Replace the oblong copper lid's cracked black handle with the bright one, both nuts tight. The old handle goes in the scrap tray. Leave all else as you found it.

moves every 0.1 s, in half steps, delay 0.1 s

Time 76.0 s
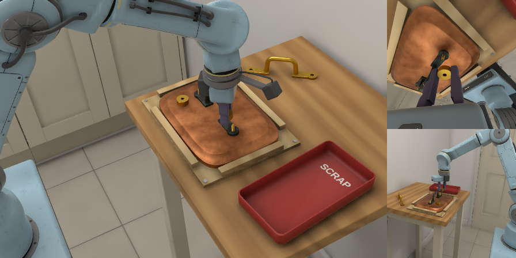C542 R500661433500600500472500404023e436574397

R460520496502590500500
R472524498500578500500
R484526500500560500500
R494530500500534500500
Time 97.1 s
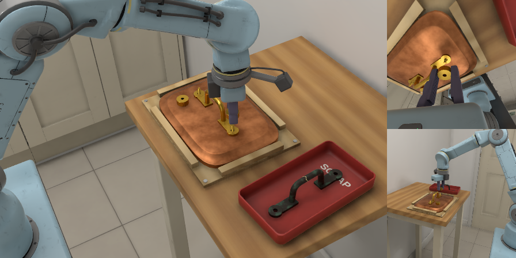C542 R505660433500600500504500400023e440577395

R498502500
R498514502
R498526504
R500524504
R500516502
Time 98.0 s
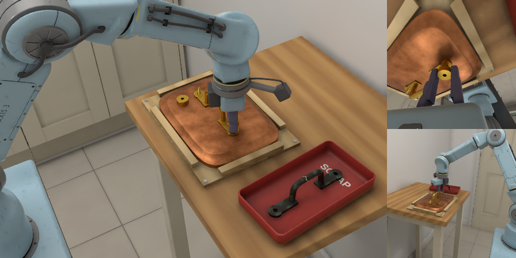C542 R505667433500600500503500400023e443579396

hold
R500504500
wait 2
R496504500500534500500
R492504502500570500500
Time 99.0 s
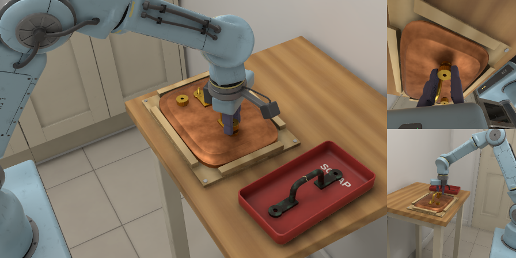C542 R503668434500600500445500416023e440577400

R492504510500606500500
R494504512500606500500
R496504512500608500500
R500504512500606500500
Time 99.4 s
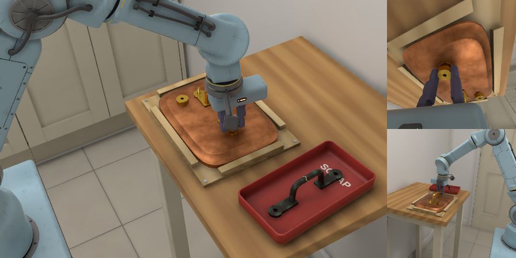C542 R501668436500600500402500481023e438575407

R502504512500606500500
R504504512500610500500
R506504510500610500500
R508504508500610500500
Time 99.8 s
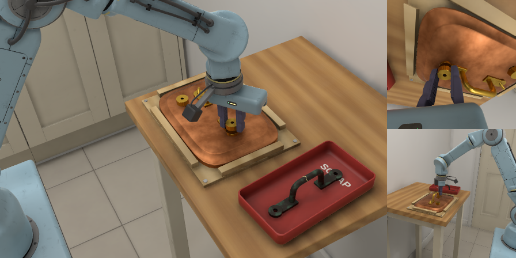C542 R502668438500600500418500558023e437575413

R510504508500612500500
R510504504500614500500
R512504502500616500500
R512504500500616500500
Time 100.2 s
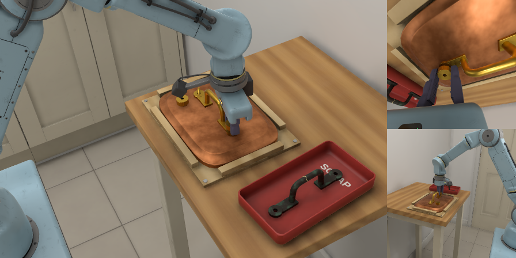C542 R504668439500600500488500599023e436576420

R510504498500616500500
R510504494500618500500
R508502492500618500500
R506502490500616500500
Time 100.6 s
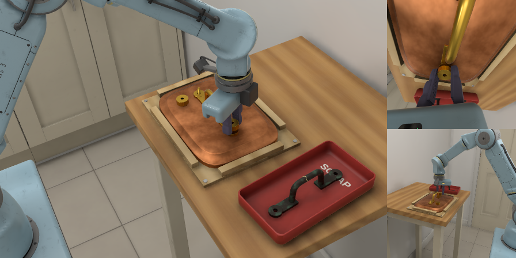C542 R506668438500600500568500573023e436578427

R504502490500616500500
R500502488498616498500
R498502488498618498500
R496502488500616500500e494506528
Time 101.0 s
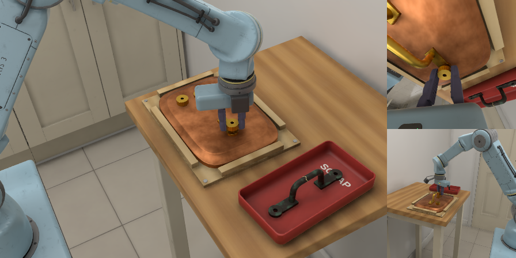C542 R507668436500600500600500495023e435580433

R492502490500616498500
R490502490500616498500
R488502492500616498500
R488502496500614500500
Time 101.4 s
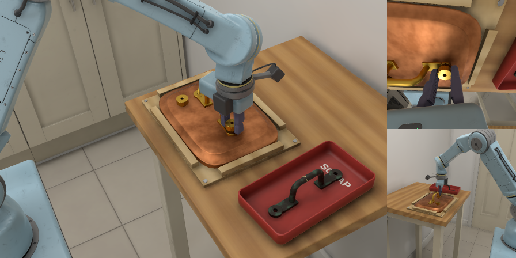C542 R506668434500600500559501420023e434581440

R488500498498612500500
R490500500498596498500
R492500500500574498500
R494500500500542500500e494518530
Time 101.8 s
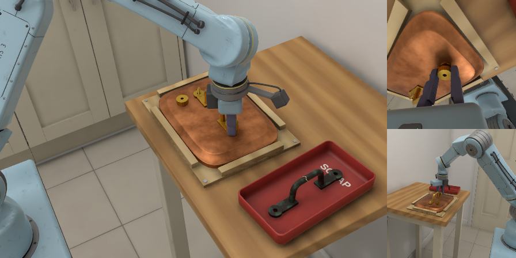C542 R504668433500600501483501401023e431585450

R498500500498514500510
R500500500498502500509
hold
hold
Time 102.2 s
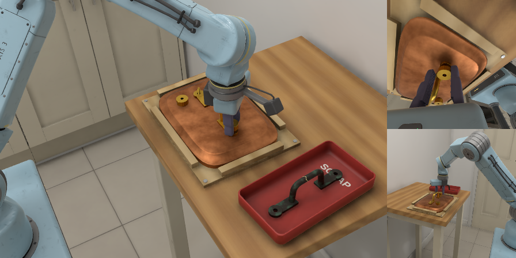C542 R503668433500600500464500407033e430588454

R500498500
R498488498e494498502
R498476494e492500508
R498482494e494502506
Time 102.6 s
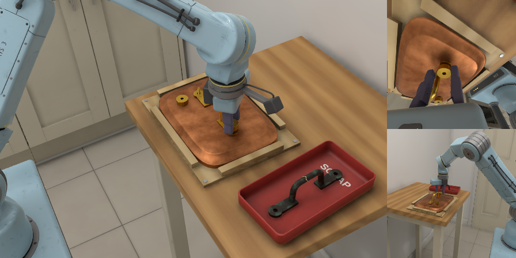C542 R503666433500600500465500406033e430588455

Re498500502
R500500500
hold
R500498500500494500500
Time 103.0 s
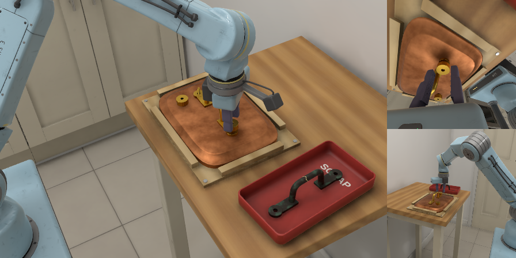C542 R503665432500600500465500406033e429588455

R506490500500464500500
R510482500500432500500
R514486500500408500500
R516492502500394502500
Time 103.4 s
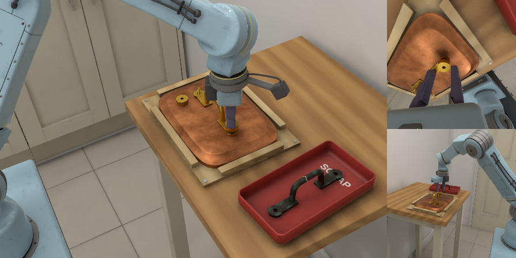C542 R504662432500600500500500400033e429585451

R516498504500388502500
R512500508502386502500
R510500510500386502500
R510500512500388500500
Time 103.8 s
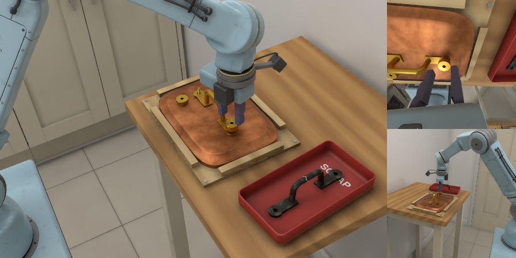C542 R507662434500600500575500434033e432581441

R506500516500388500500
R502500516500386502500
R500500516500384502500
R498500516500386502500
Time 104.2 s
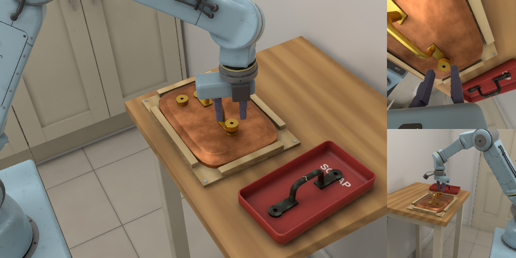C542 R508662437500600500599500514033e434579434

R492500514500386500500
R488500512500386500500
R486500508500386502500
R486500508500386502500
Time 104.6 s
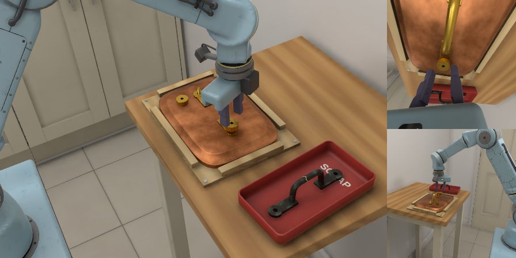C542 R506661440500600500553500585033e434577427

R486502504500388500500
R484500500500386500500
R484498496500388500500
R486500494500390502500
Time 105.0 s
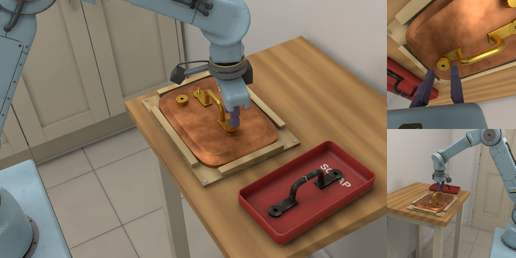C542 R503662440501600500471500596033e433575421

R488500490500392502500
R490500488500390500500
R492500488500392500500
R496500488500396500500
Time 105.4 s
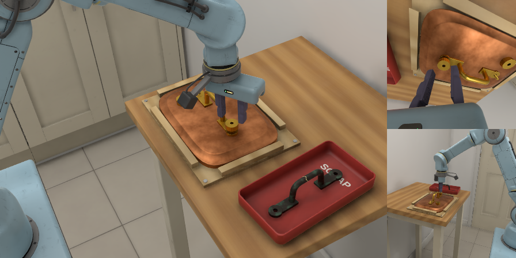C542 R501662438500600500410500543033e433573414

R500500486502398500500
R502500484502396500500
R504500486500396500500
R506500488500396500500
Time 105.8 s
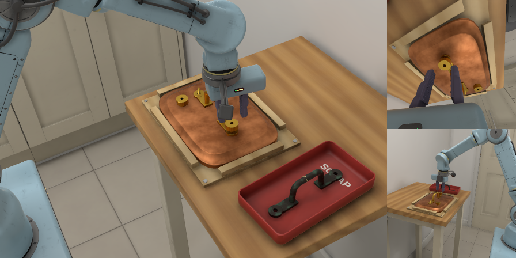C542 R501662435500600500406500467033e434573408

R508500488500396500500
R510502490500396500500
R512504492500398500500
R514508496500408500500
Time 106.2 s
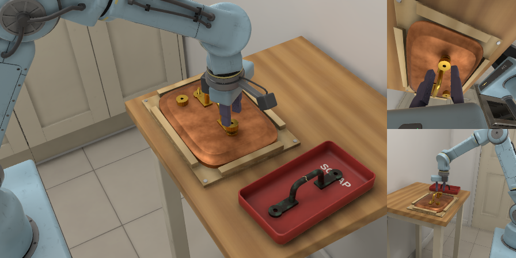C542 R502662433500600500458500409033e436574403

R512508498500420500500
R506504500500452500500
hold
hold
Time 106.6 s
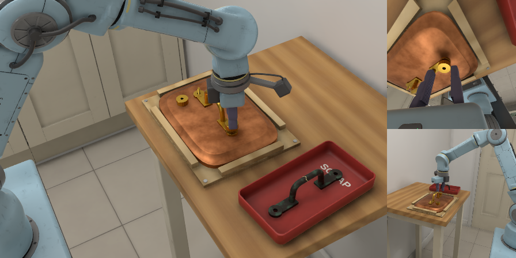C542 R504663432500600500504500400033e440576399

R498514500500500500500
R498526498
R498526502
R500516506500500500482
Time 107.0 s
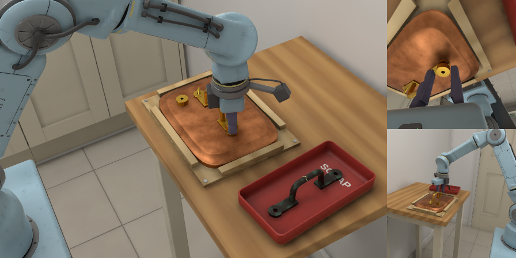C542 R504667432500600500504500400033e441577398

hold
hold
hold
R500502500
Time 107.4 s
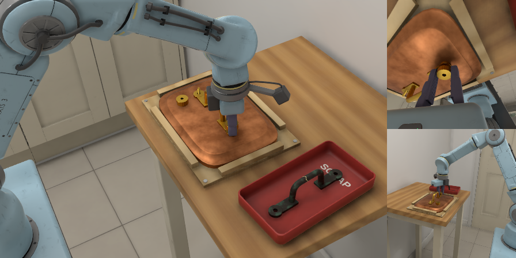C542 R504668433500600500504500400025e442578399

hold
R500502500500506500500
R496502500500534500500
R494502502500566500500
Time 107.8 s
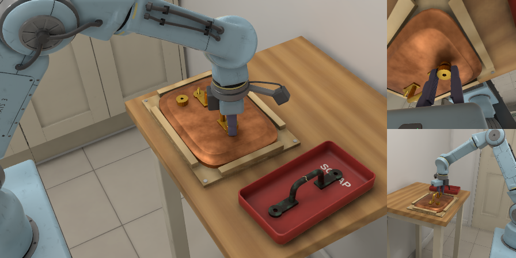C542 R504668433500600500499500400024e442578399

R492502504500588500500
R490502506500600500500
R492502508500606500500
R492502508500604500500
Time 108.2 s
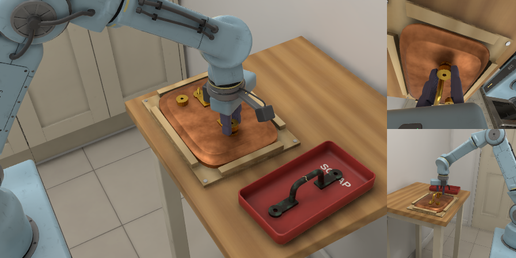C542 R502668434500600500436500423024e439576404

R494502510500606500500
R496502510500604500500
R498502512500604500500
R500502512500608500500
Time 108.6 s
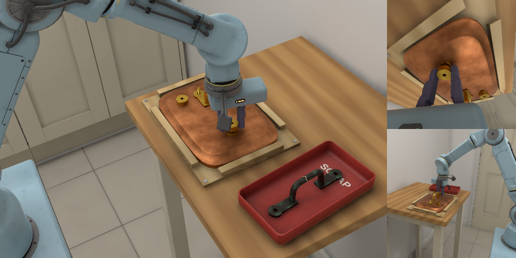C542 R501668436500600500400500491024e437575410

R504502512500610500500
R506502510500610500500
R508502508500610500500
R508502508500612500500
